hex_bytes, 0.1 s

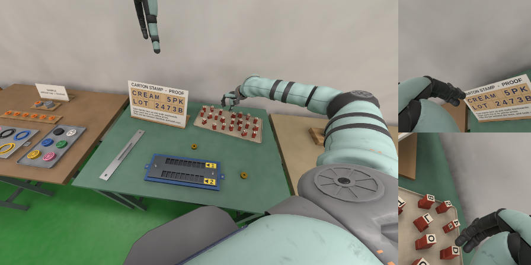R 162 463 557, 0 100 0, -54 0 84, 35, tips 13 15 105, 20 61 105, 5 63 105. L -102 101 346, 0 100 0, 39 0 -92, 81, tips 13 10 103, 20 -89 104, 5 -89 105. Base. Head -23 47. Camera 572, 2 77 63, 100 -3 0

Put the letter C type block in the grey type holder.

7FF7FB83F800800800A278008008008007F48018007D8801800800800800800800000800800800800800800800800800800800800800800
